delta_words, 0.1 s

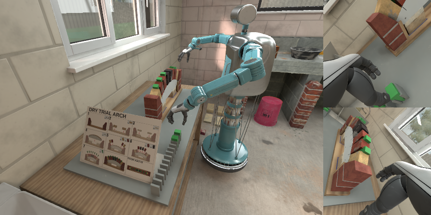R 211 415 1633, -23 97 -3, -83 -21 -51, 88, tips 15 -5 125, 21 99 126, 4 98 125. L 83 549 771, 0 100 0, 94 -1 -34, 50, tips 15 -14 124, 22 -79 125, 4 -79 125. Base. Camera 709, -1 50 86, 100 2 0

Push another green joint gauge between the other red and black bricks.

R right 0 close 1t500500500i500500500m500500500 L left 1 down 25 near 5 tipaway 0 open 1t500500500i500500500m500500500 B500500500
